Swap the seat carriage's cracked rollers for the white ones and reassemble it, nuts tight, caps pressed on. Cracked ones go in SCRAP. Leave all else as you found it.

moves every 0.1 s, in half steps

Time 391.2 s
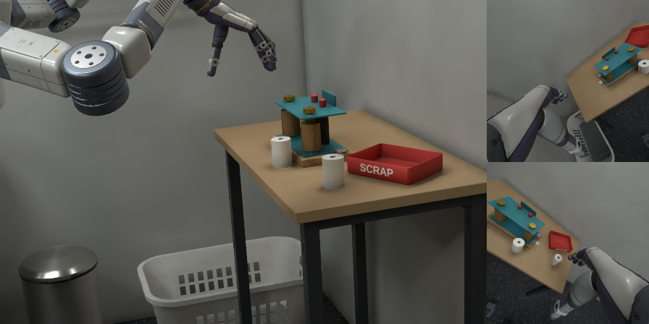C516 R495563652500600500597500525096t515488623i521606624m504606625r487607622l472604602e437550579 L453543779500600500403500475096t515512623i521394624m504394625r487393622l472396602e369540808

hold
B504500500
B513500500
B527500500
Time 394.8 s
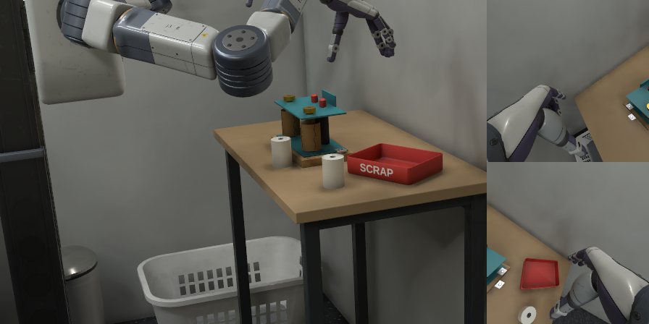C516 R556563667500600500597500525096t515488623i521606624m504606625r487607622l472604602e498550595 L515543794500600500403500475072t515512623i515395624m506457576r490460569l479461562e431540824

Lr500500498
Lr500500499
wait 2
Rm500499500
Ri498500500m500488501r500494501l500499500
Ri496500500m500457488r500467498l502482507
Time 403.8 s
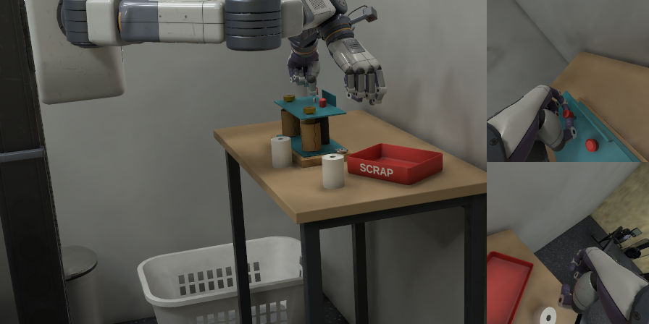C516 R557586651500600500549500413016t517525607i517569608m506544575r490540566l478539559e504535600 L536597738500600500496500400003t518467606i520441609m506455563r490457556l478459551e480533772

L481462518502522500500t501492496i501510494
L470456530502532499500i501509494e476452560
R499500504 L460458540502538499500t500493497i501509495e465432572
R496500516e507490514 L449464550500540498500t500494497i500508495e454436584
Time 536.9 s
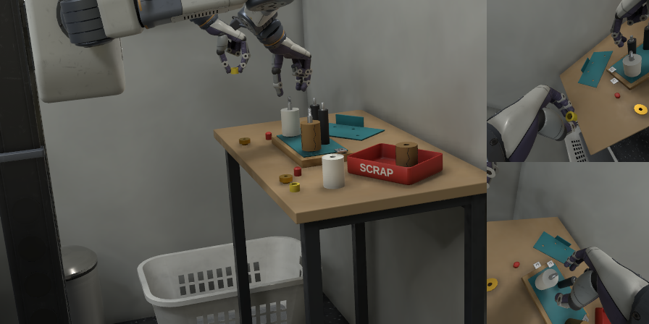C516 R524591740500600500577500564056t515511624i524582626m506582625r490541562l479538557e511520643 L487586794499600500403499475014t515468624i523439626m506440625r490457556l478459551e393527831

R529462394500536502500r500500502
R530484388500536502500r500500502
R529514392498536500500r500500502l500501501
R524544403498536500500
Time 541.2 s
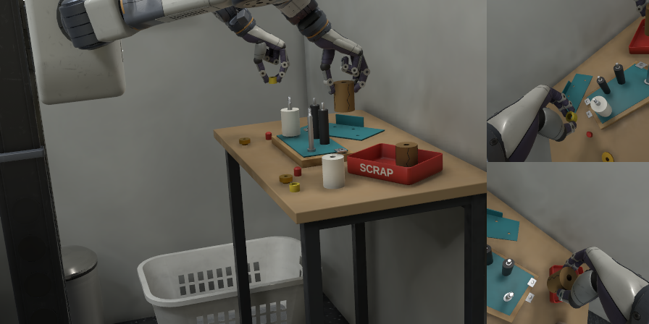C516 R553586692499600500597501525037t515520624i524572626m505571625r490542556l478541551e506517609 L514589757500600501403500476014t514469624i524440625m506440625r490457556l478459551e444516817

R575570443500502498500 L549520431e576508446
R557576456 L534518452e553504457
R543570467 L521514470
R527554480 L509508486
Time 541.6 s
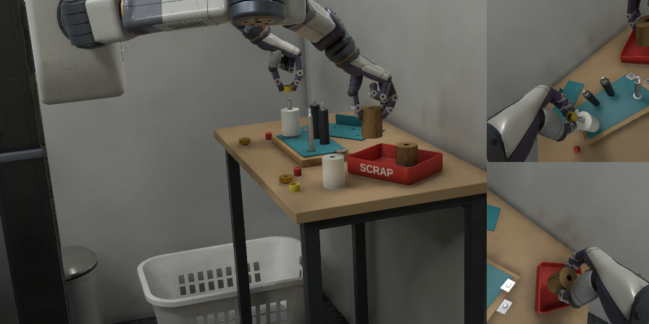C516 R565600683500600500597500524037t515520624i524572626m505571625r490542556l478541551e506525606 L522592747500600501403500475014t515469624i524439626m506440625r490457556l478459551e456517808

R515538489
R505520497
R500508498
R500498500
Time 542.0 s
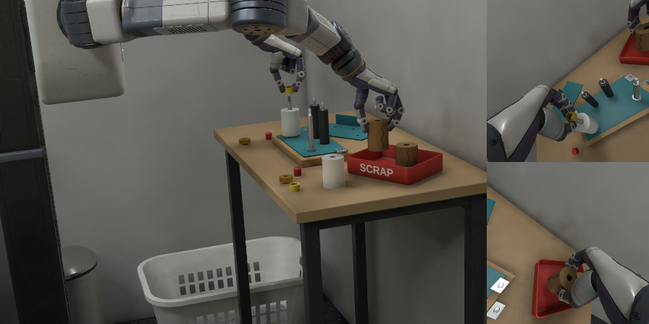C516 R567605682500600500597500524037t515520624i524572626m505571625r490542556l478541551e506528607 L522593746500600500403500476014t515469624i524439625m506440625r490457556l478459551e456517808

hold
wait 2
R500514500 L500502502498498500500
R500528500 L497504503499498498500
R500544500 L497508503
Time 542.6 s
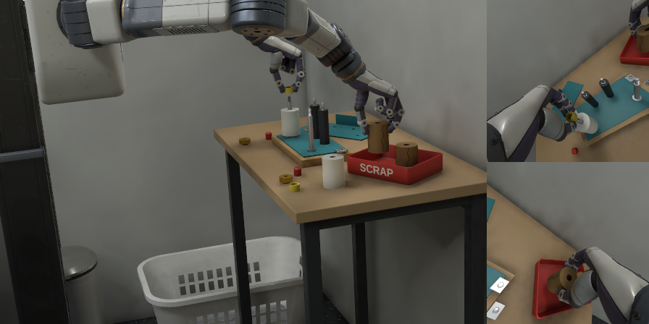C516 R567607682500600500597500524037t515520624i524572626m505571625r490542556l478541551e506529607 L522593746501600500403501475014t515469624i524439625m506440625r490457556l478459551e456517808

R502548500 L498510501
R502542500 L500514500
R500532500 L500518500
R500516500 L500522500
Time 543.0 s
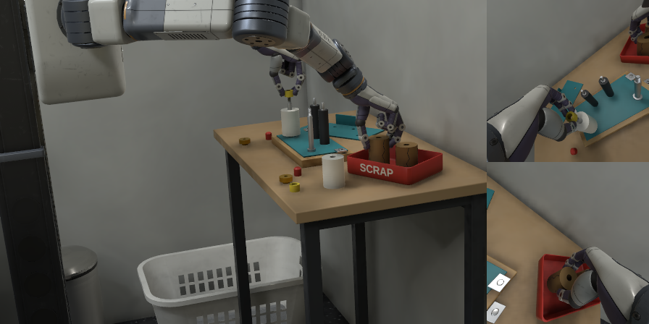C516 R567615682500600500597500524037t515520624i524572626m505571625r490542556l478541551e507533609 L522595747501600500403501475014t515469624i524439625m506440625r490457556l478459551e456519808

L500524500
L500526500
L500526500
L500526500
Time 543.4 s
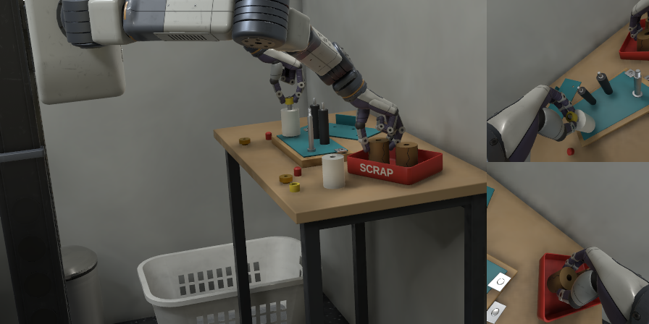C516 R567616682500600500597500524037t515520624i524572626m505571625r490542556l478541551e507534609 L522600747501600500403501475014t515469624i524439625m506440625r490457556l478459551e457522808

L500522500
L500514500
hold
hold
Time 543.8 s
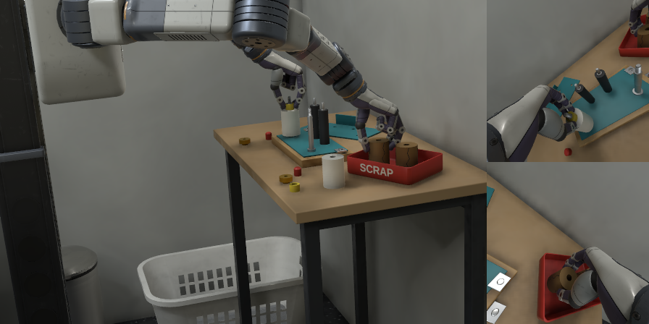C516 R567616682500600500597500524037t515520624i524572626m505571625r490542556l478541551e507534609 L522603747501600500403501475014t515469624i524439625m506440625r490457556l478459551e458524808

hold
Rt501516497i499491498m500493498 L500500500500496500500t501495499i499503499m500501500e502494499
R502500500500498500500t501500500i500499500m500499500 Lt499500500i500501500m500501500e502494499
R502500500500496500500t500498500i500502500m500502500 L500500500500496500500t500502500i500498500m500498500
R500498500t500497500i500504500m500504500 L500498500t500504500i500496500m500496500
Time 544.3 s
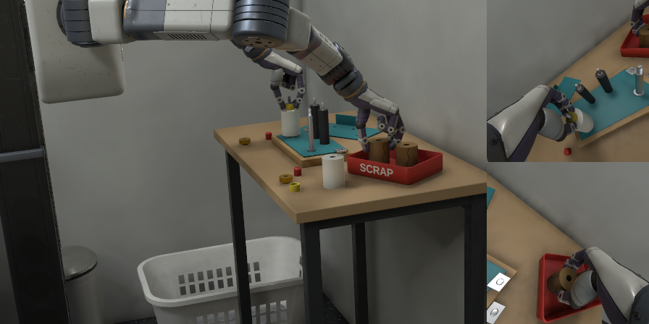C516 R568616682500600500597500525040t515517625i524573626m505572625r490542556l478541551e507534609 L522603747501600500404501473016t514471624i524438626m506440625r490457556l478459551e458524807

R498484500t500492500i500511500m500511500r500499502l500499501 L500484500t501506500i500492500m500491500r500501502l500501502
R498470500r500497503l501497503 L500466500t501504500m500493500r500500504l501503503
R498454500t500496500i500505500m501505500r500499506l501499505 L500446500r500501504l500502505
R495450497t500500499r500499504l501499504 L503436503500496500500i500499500r500503504e489462504
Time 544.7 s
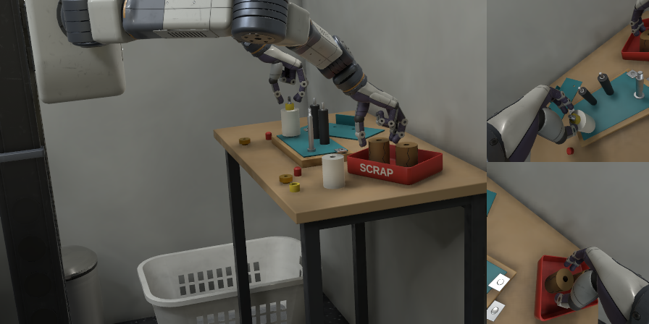C516 R567612682500600500597500525057t515510625i524583626m506582625r490540560l479539554e507531608 L522598747501600500404501472029t515475624i524431626m506431625r490458560l479461554e457521808

R481452485t500501500r500500503e488468473 L517444516500492500500r500502504l500500502e492466500
R462466469500502500500t500501500r500500502l500500502e479472456 L536464533500486500500r500501505l501500502e496480499
R440480449r500500502l500500502 L562490553500478500500e505500495
R422492437501502502500r500500502 L579512567500472500500l501500502e515514489
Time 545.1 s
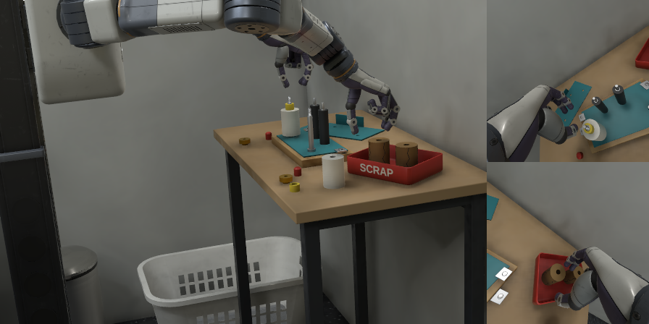C516 R563604678501600500597499525056t515511624i524582626m506582625r490540563l479539557e503526600 L526590751501600500406501466029t515476624i524431626m506431625r490460565l479461557e456517808

R415504431501502502500r500500502l500500502 L587530576500470502500e522522483
R415510431r500500502 L589542578500470502500l500500501e528530478
R429518443 L584550573500470500500l500500501e533536471
R443522454500502502500 L582556572500470498500e539542464
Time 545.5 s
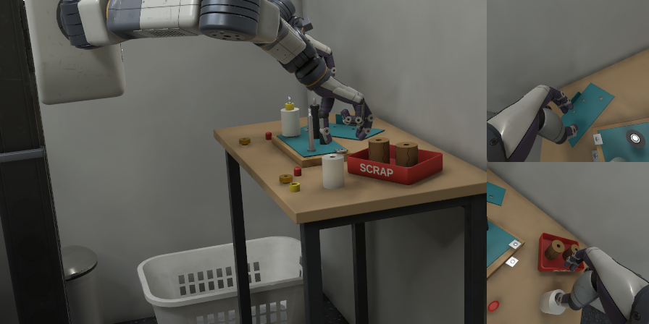C516 R546605664500600501597499524056t515511624i524582626m506582625r490540566l478539560e494527585 L544597767500600499416500446030t515476624i524431626m506431625r490460566l479461559e461522804

R462522469 L579564567500470500500
R476518480 L575568565500470500500
R490510491 L565568556502474500500
R495504497 L551562545502478499500
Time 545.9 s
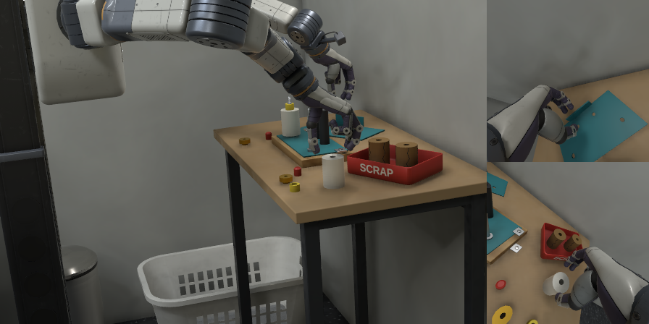C516 R540609659500600501597500523056t515511624i524582626m506582625r490540566l478539560e490529580 L558609779500600499427499431030t515476624i524431626m506431625r490460566l479461559e468532796

L533548528502484499500
L521534517500488498500
L509516506
L503506503
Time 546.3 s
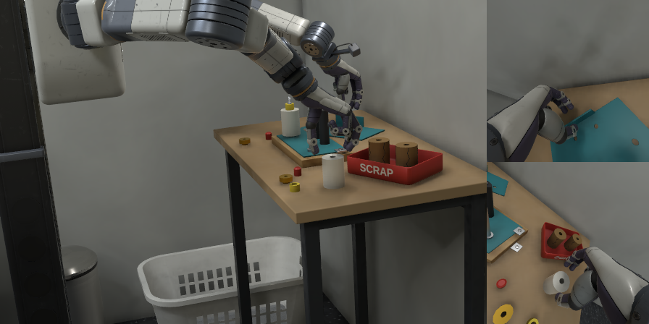C516 R540609659499600501597500523056t515511624i524582626m506582625r490540566l478539560e490529580 L563616783500600499433500425029t515476624i524431626m506431625r490460566l479461559e472538790

hold
hold
R502516500
R502532499498500500500
R500542498
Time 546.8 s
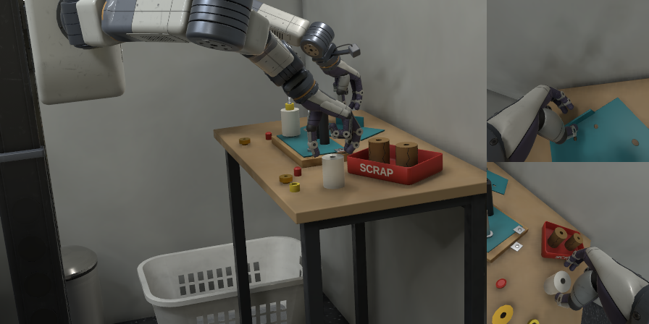C516 R540612659499600500597501523056t515511624i524582626m506582625r490540566l478539560e491530581 L563616783500600500433500425029t515476624i524431626m506431625r490460566l479461559e472538790

R500538498499498498500
R500528500
R500516500
hold
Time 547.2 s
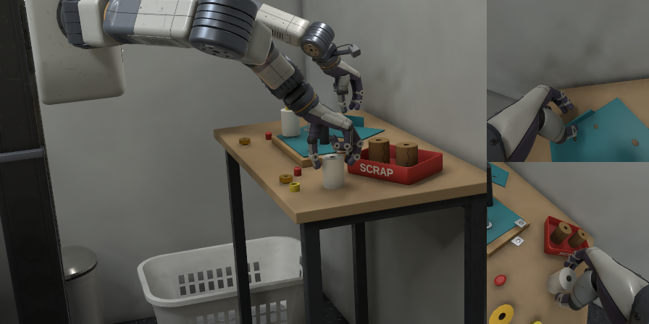C516 R540617659500600500597500524056t515511624i524582626m506582625r490540566l478539560e492533582 L563616783500600500433500425029t515476624i524431626m506431625r490460566l479461559e472538790

R500502500
hold
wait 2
R500500500500498500500t500505500i499496500m500495500
R498500500502496500500
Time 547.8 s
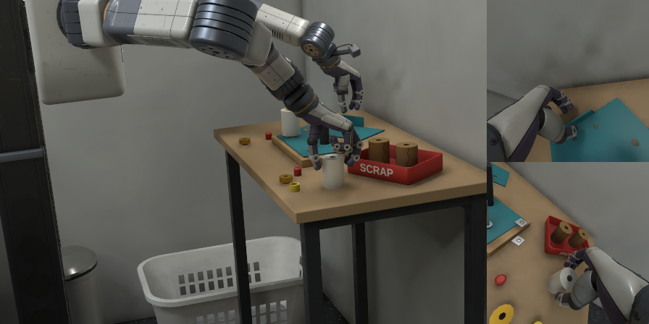C516 R540617659500600500597500524051t515514624i524580626m506579626r490540566l478539560e492533582 L563616783500600500433500425029t515476624i524431626m506431625r490460566l479461559e472538790

Rt500505500i500495500m500495500
Rt500504500i500494500m500495500
Rt500504500i500494500m500495500
Rt500504500i500493500m500495500
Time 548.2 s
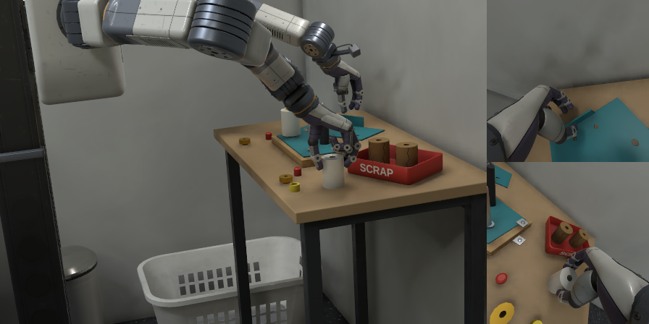C516 R540617659500600500597500525040t515518624i524574626m506573626r490540566l478539560e491533581 L563616783500600500433500425029t515476624i524431626m506431625r490460566l479461559e472538790

Rt500499500i500498500m500494500
Rt500506499i500496499m500497499
Rt501518496i499491497m500493497r500500498l501501498
R500496500t502530492i498487496m500489495r500500497
R500484500t502531491i498486496m499487495r500500497l501501497
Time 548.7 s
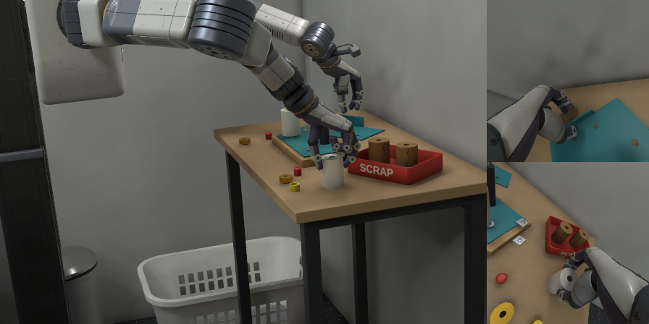C516 R540617659500600500597500525036t515520624i524571625m506571625r490540564l479540558e491533581 L563616783500600500433500425029t515476624i524431626m506431625r490460566l479461559e472538790

R501466504i498485496m499486495r500500497
R497444520r500500497l500500498
R493426539r500500497l500500498e513462515
R490414561r500500497l500500498
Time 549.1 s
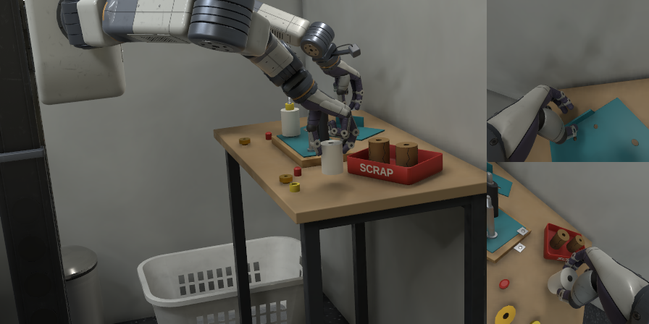C516 R539608662500600501597500525036t515520624i524571625m505571625r490540561l479540555e491529582 L563616783500600500433500425029t515476624i524431626m506431625r490460566l479461559e472538790

R489414575
R486420585r500501497l500501498
R486424589
R487430593 L500500500
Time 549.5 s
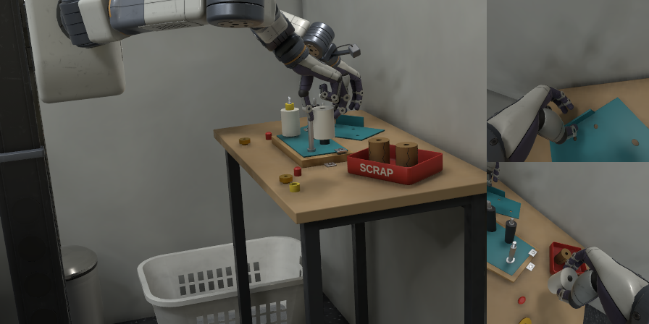C516 R537593677500600501597500525036t515520624i524571625m505571625r490541557l478541553e498522591 L563617783500600500433500425029t515476624i524431626m506431625r490460566l479461559e472538790

R486436595r499501499l500501498e538458583
R484446603
R482458603
R485476593r500502499
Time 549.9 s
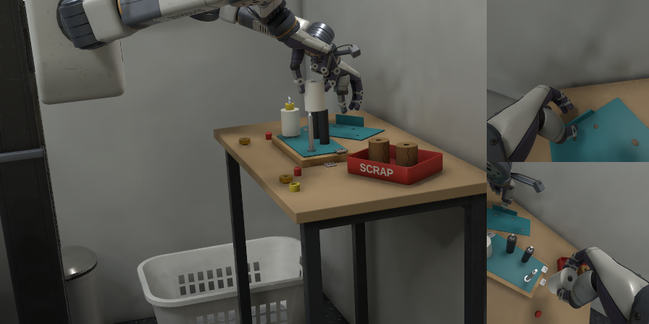C516 R534582696500600500597500525036t515520624i524571625m505571625r490542556l478542551e505515608 L563617783500600500433500425029t515476624i524431626m506431625r490460566l479461559e472538790

R489494573
R493508550
R495514532
hold
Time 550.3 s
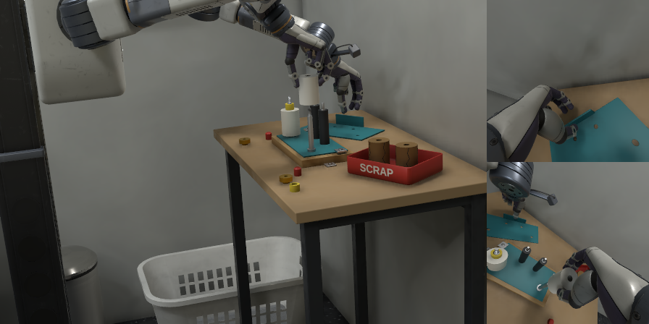C516 R532583707500600500597500525036t515520624i524571625m505571625r490543556l478542551e508515619 L563617783500600500433500425029t515476624i524431626m506431625r490460566l479461559e472538790

R499504506500500500500
hold
hold
hold
R500504502
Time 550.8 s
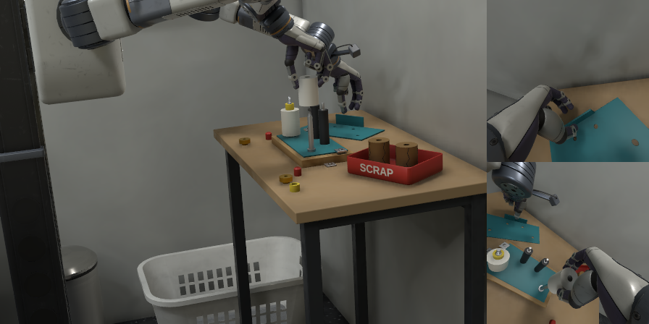C516 R532583708500600500597500525036t515520624i524571625m505571625r490543556l478542551e509515620 L563617783500600500433500425029t515476624i524431626m506431625r490460566l479461559e472538790

R500508502
R500514502
R502518500
R500522500
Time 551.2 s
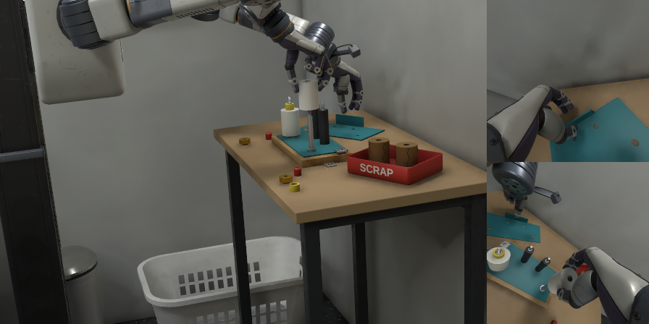C516 R532586709500600500597500525036t515520624i524571625m505571625r490543556l478542551e509517621 L563617783500600500433500425029t515476624i524431626m506431625r490460566l479461559e472538790

R500524500
R500524500
R500522500
R500514500
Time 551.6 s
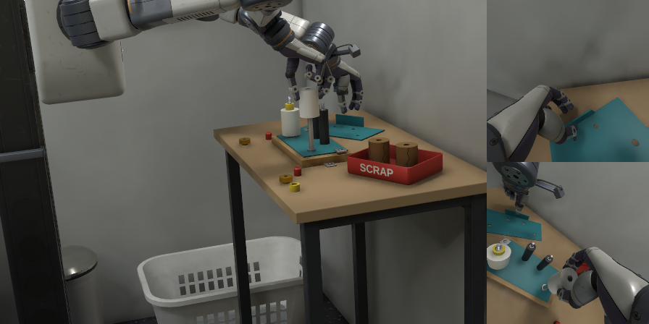C516 R532590709500600500597500525036t515520624i524571625m505571625r490543556l478542551e510519621 L563617783500600500433500425029t515476624i524431626m506431625r490460566l479461559e472538790

hold
hold
hold
R500512500
R500528500
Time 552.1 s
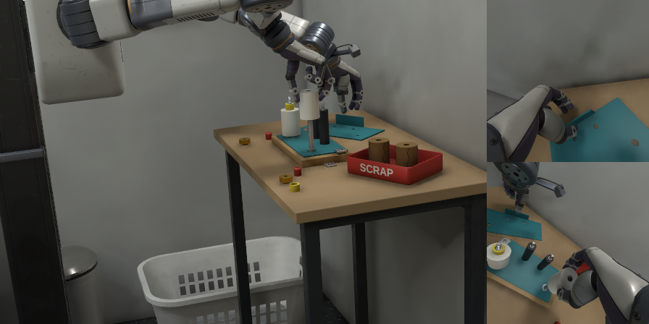C516 R532592709500600500597500525036t515520624i524571625m505571625r490543556l478542551e510520621 L563616783500600500433500425029t515476624i524431626m506431625r490460566l479461559e472538790

R500552500
R500568500
R500572500
R500564500e504534511
